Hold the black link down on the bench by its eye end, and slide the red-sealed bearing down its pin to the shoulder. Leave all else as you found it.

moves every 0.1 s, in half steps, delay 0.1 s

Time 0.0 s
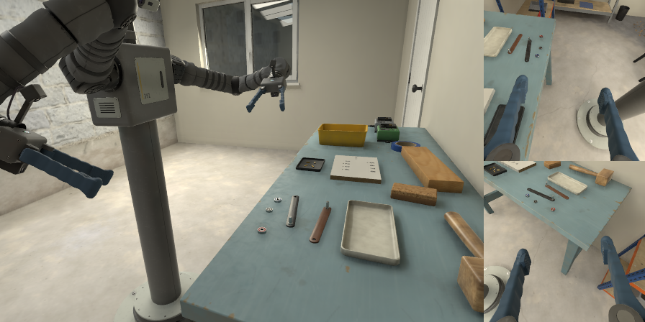C519 R435551367580558514532478408124e438468401 L520542519467556424410506543124e491524633

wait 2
R499502498496498500500
R500502494488496502500
R500504487480492503500e515512507
R498506484472488504500e521520509
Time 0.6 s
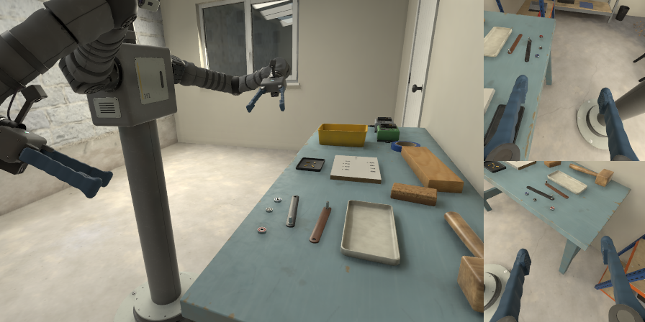C519 R434551366580559513534474410124e438468401 L520542519467556424410506543124e491524633

R498510477463486503500e525526510
R497510474453482507500e528530513
R499510468445476508500e534536517
R497510465438470510500e538542522
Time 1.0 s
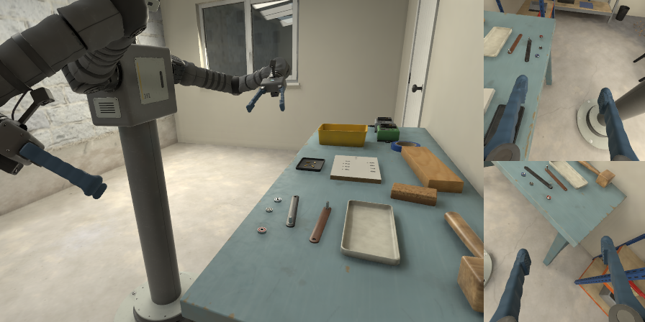C519 R434553361576565505545452425124e444474403 L520542519467556424410506543124e491524633

R499510462432466513500e541550523
R502510459425460515500e543556529
R506508459420454519500e544562533
R508506459417448523500e545568534
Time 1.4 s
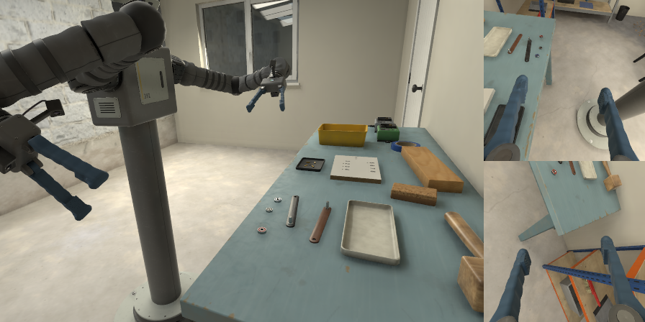C519 R434554355571570494562433459124e449480407 L520542519467556424410506543124e491524633

R511504462413442524500e543574540
R516504464410438527500e541580542
R524504467409432530500e538584545
R530502472407428532500e533586549
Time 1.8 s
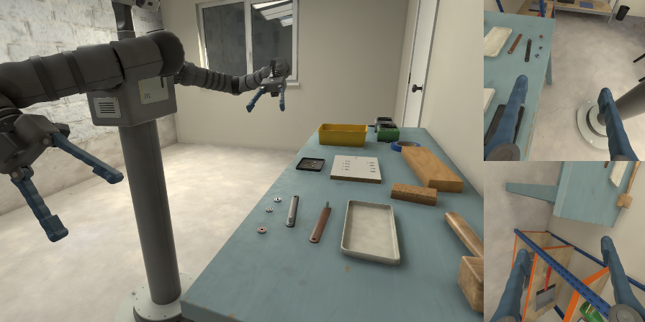C519 R437555348564573478576442529124e458496415 L520542519467556424410506543124e491524633

R536500476408426534500e530588551
R541502485411424535500e524590553
R546502491411422535500e518592555
R551504498413420535500e512592555
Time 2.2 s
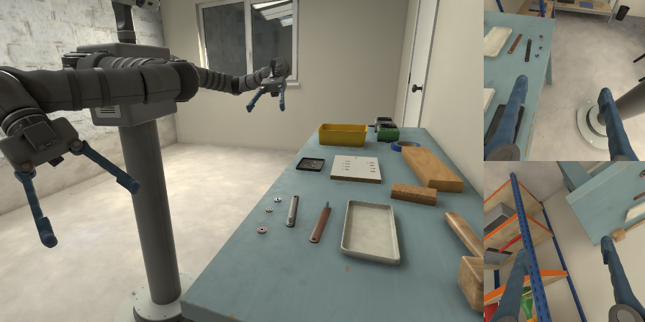C519 R443555344562572468560483578124e462508422 L520542519467556424410506543124e491524633

R553506506415420534500e508588557
R556508513419422535500e502584557
R556508520422426531500e498580558
R557510526428428529500e495576555
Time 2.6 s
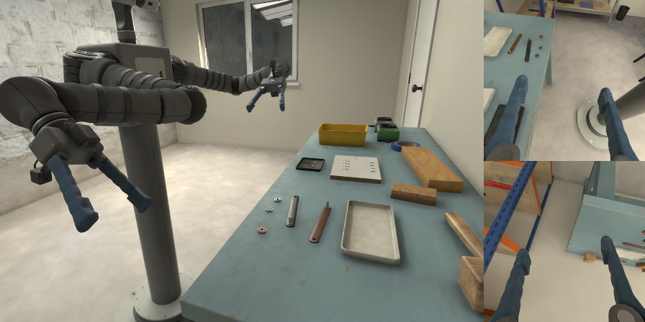C519 R452556345564567463514538592124e464524432 L520542519467556424410506543124e491524633

R556512530433432525500
R553514534436436524500
R547514536441442520500
R543514535449448517500
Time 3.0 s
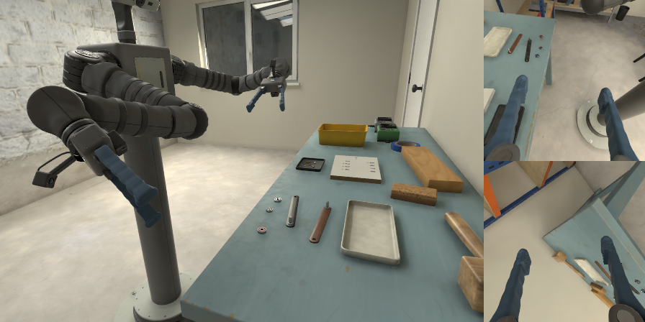C519 R462558351568563463471570565124e463536441 L520542519467556424410506543124e491524633

R538514533456454514500
R533512530462460512500e488534532
R525510527469468509500
R521508522475476507500
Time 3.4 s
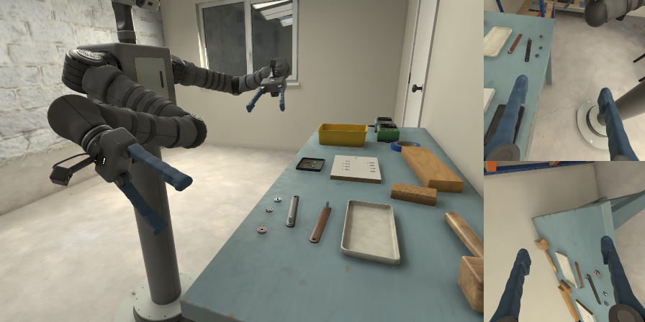C519 R469561357573560466450580533124e460545448 L520542519467556424410506543124e491524633

R514506516482482504500
R507504508490490502500
hold
hold
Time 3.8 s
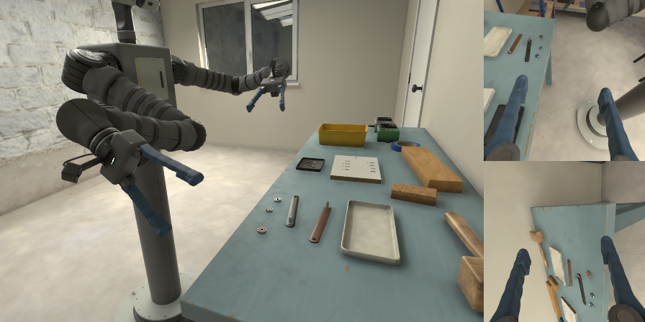C519 R471562359574558467445581519124e459548452 L520542519467556424410506543124e491524633

R510504509492488507460 L505506479504490500460
R522508519487476516460 L510514453511480502460
R535514532481466522460 L516524422516472503460
R544518539479464523500 L520530405516470503500
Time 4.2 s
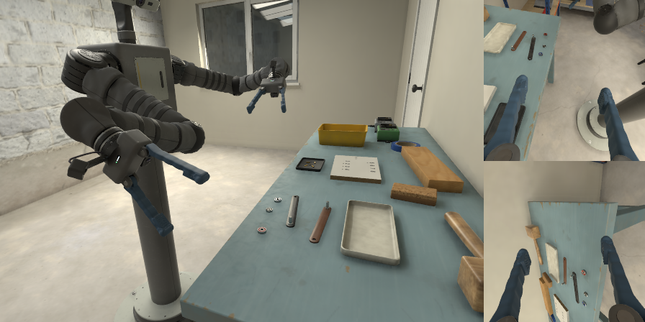C519 R473563361574561471439579510124e458550452 L521543514472558424407503537124e492525631

R551520545478464521460 L522534394515470501460
R552520547478464521460 L523536391515470501460
R551522545480464520460 L523538389515470501460
R551522545481464522460 L523540389515470501460
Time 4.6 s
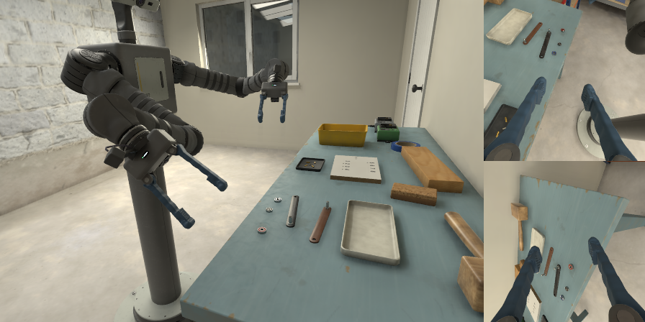C519 R483566370570568479429567481083e455555458 L526550493486566427402498518041e500526614

R550524543479464523460 L521542392515470501460
R550524543478464521469 L522544394515468501500
R548526544478464521500e481524522 L522548394515468501500
R548526542478466521500e465542509 L522550394515468501500
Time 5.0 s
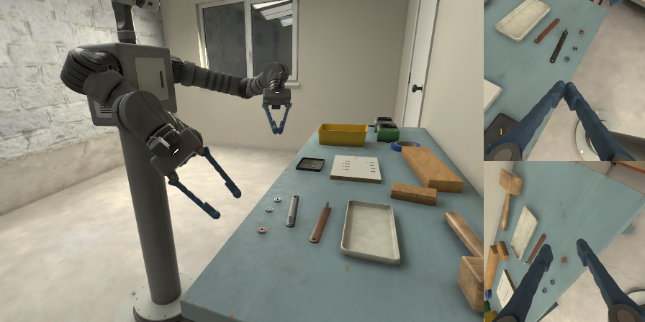C519 R492571378564575484427553457032e453558463 L529558474498573432400496499000e505527596

R548530542479466523500e449554495 L521552396515470501500
R548532542481464522500e448554485 L522556398515470501500
R545534541480464520500e460538491 L521560402515470501500
R545536541480464520500e474524499 L519564403515470501500
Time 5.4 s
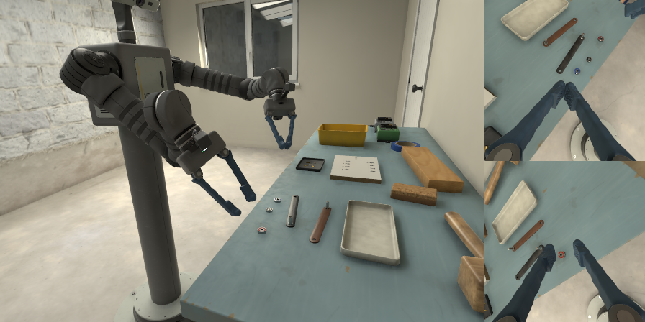C519 R500575384556581486431538438032e447565463 L533566458507578438401495483000e507527580

R544538539480464520500e474522495 L521568407515468501500
R542540538480464520500e475522490 L520570411515468501500
R535538532480464520500e479518489 L516568423515468501500
R527534526480464520500 L514560439517470500500
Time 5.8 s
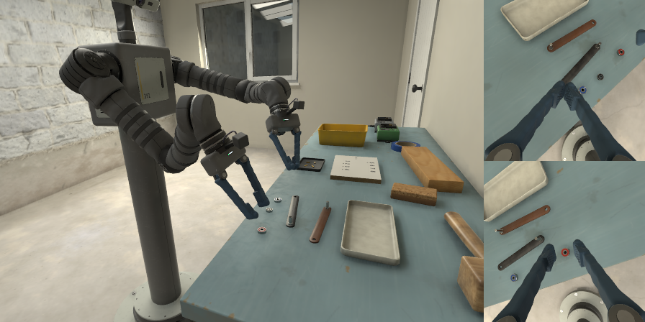C519 R508583392547587487444517419032e441570461 L536579440516585450407496463000e502527553

R520526518478464521500 L511546460517470500500
R511518511480466520500 L507532474515472501500
R507510506486478514500 L504518488511480500500
hold
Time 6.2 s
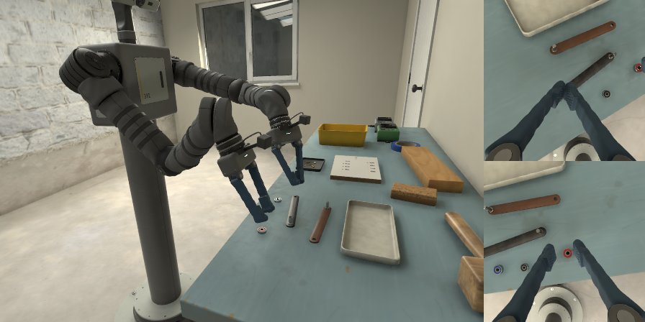C519 R511587394538591485461501408032e440571459 L538586434523589461414499448000e496525538

hold
L501502502499498498500
R500500500500500500500
hold
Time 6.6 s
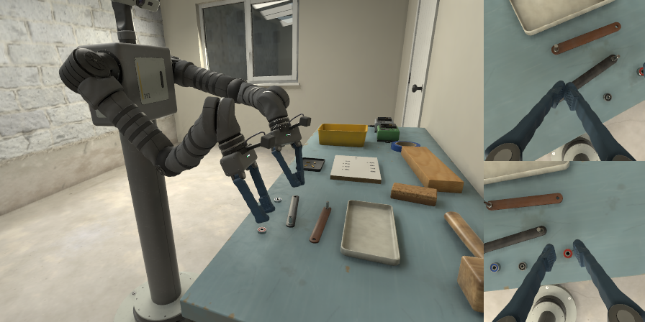C519 R511587394538591484462500408032e440571459 L538586434524589462415500447000e496525538

hold
R497518497 L499522498
R496536495 L499542498
R497548497 L499552498501502502500
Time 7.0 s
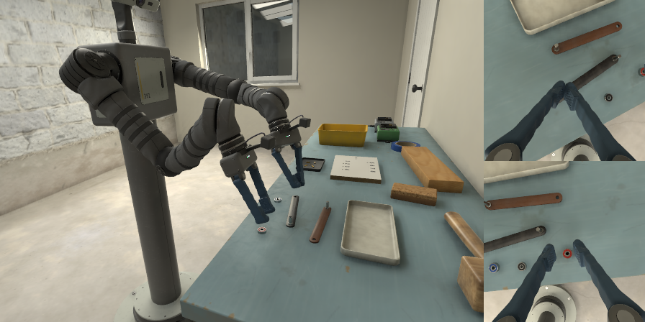C519 R511589394538591484462500408032e439571459 L538588434524589462415500447000e496525538

R499542498 L499546498
R500532500500500500500 L499534498
R499524498 L498526501
L500514500
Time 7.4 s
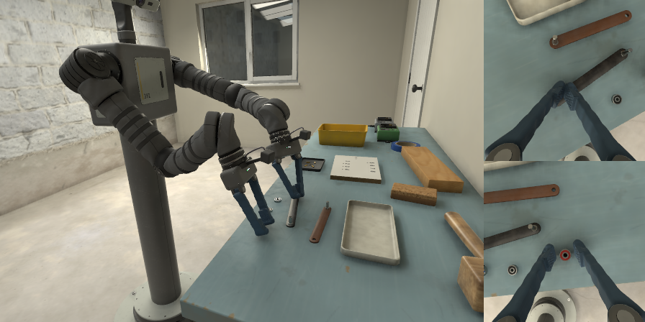C519 R511596394538591484462500408032e438573461 L538596433523589462415499447000e493529536

R500506500
hold
R500504500500500500490
R500504500500500500490
R500504500500500500490
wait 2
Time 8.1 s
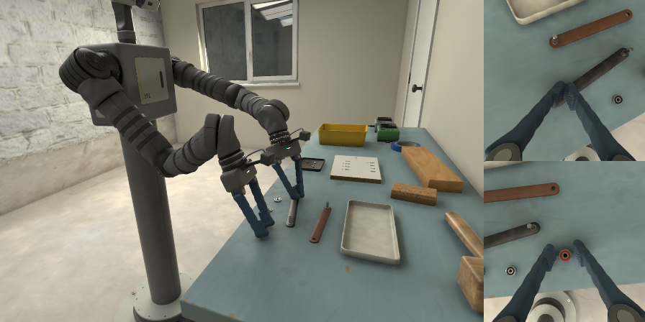C519 R511596394538591484462500408032e437573462 L538596433524589461415500447000e493529536

R500502500501500502492
hold
hold
hold
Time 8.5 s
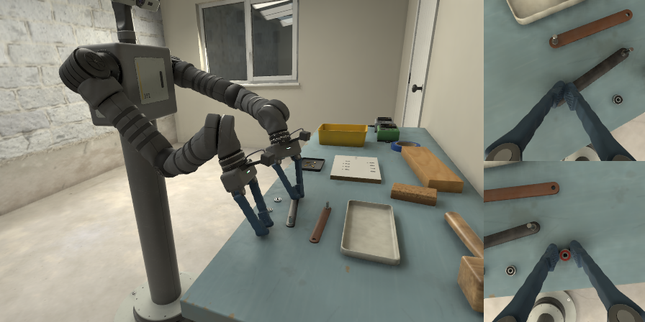C519 R510597394537591484462500408020e437573462 L538596433524589461415500447000e493529536

hold
R506478500500498500500
R518456504500496500500
R548438514499494498500
R576444525500492500500
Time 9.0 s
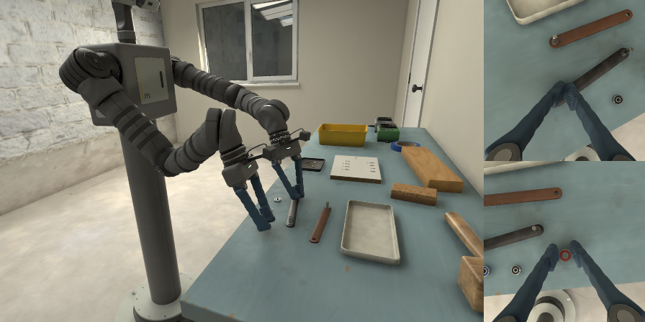C519 R512592394538591485463500407020e439572461 L538596433524589461415500447000e493529536

R586468530500492500500
R578496526500492500500
R554514518499492498500
R532518512499494498500
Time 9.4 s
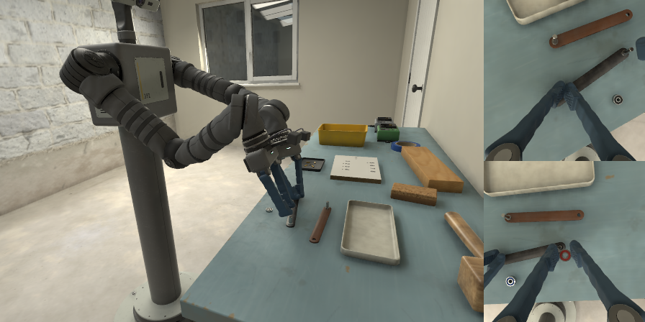C519 R526587399538592487468500405021e447565459 L538596433524589461415500447000e493529536

R515514505499496498500
hold
hold
hold
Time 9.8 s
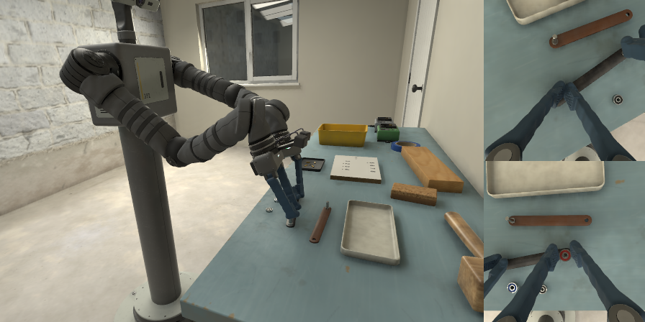C519 R529589400539591487470500405021e448564460 L538596433524589461415500447000e493529536

hold
R499502498
R499504498
R499506498
R502506499
R502506499
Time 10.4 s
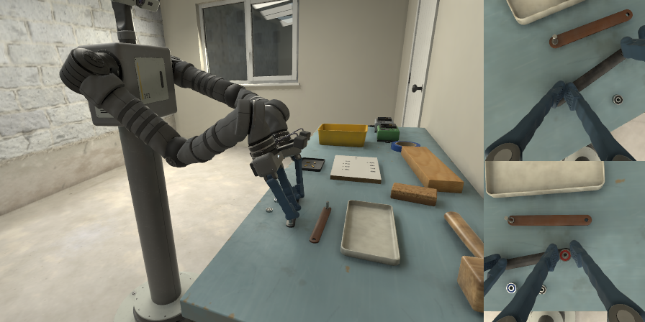C519 R529590400539591488470500405021e447564460 L538596433524589461415500447000e493529536

R500506500
R500504500
hold
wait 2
R500506500
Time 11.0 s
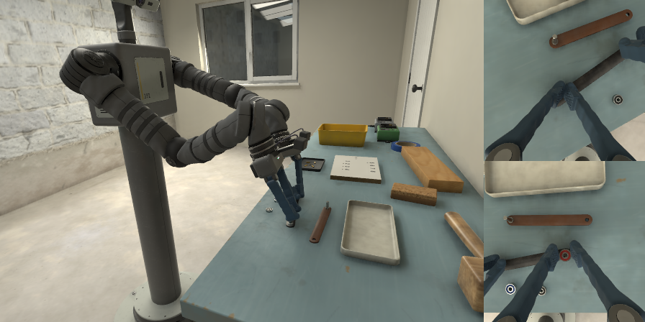C519 R529591400539591487470500405021e447564461 L538596433524589461415500447000e493529536

R500510500
R500514500
R500516500
R500516500
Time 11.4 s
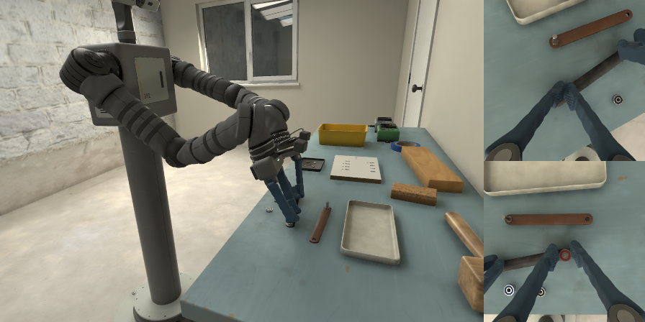C519 R529593400539591487470500405021e447565461 L538596433524589461415500447000e493529536

R500514500
R500510500
hold
R500504500
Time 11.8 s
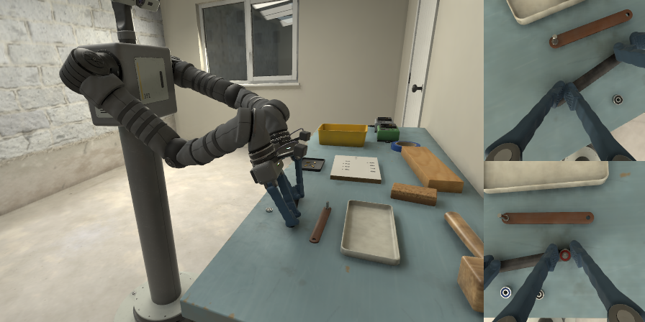C519 R529595400539591487470500405021e446565461 L538596433524589461415500447000e493529536

hold
hold
hold
R502500499500500500513
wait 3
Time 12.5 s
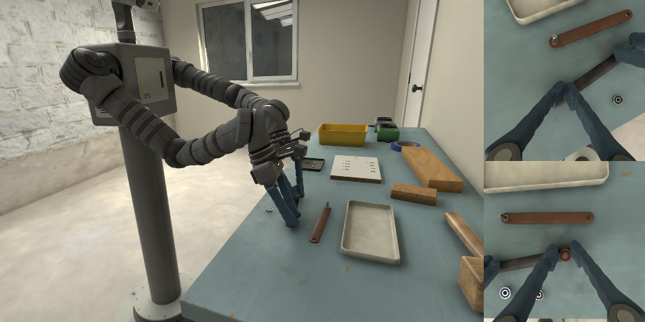C519 R529595400539591487470500405022e446565461 L538596433524589461415500447000e493529536

hold
hold
R500490500500500500526 L501498502
R500472500 L501480502
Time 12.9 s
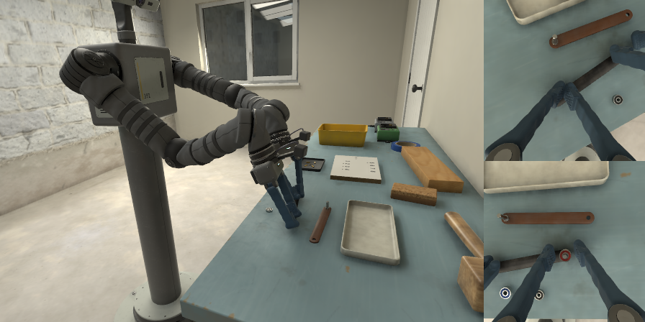C519 R529595400539591487470500405039e446565461 L538596433524589461415500447000e493529536

R496442500 L498448505500500500540
R486412503 L493410511500500500540
R467398510 L481398530500500500540
R441404518 L466404553500500500540e546464572
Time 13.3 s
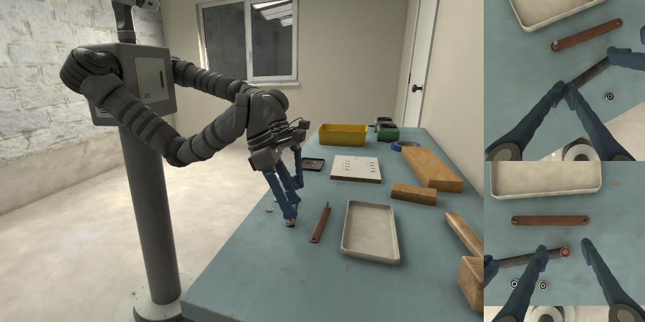C519 R527581400539591487470499405060e448563459 L537584435524589461415500447000e498523541

R424426524e471524468 L458426569501500502540e543478586
R422450525e466530472 L458448571501500502540
R441472520e475520486 L467470555501500502520
R468488512e490508495 L480486531
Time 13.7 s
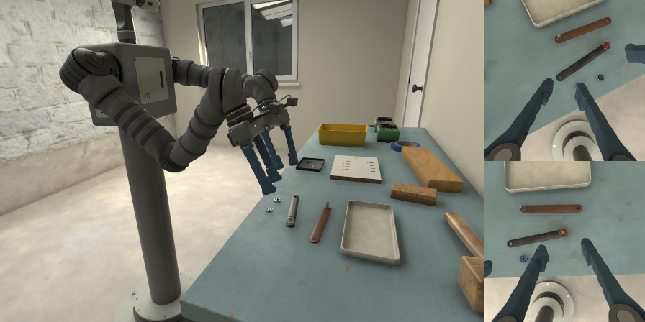C519 R515571404540591486470499405060e444567456 L530573446524589461415500447040e503521552

Re499500496
R498502501 L498500501
hold
hold
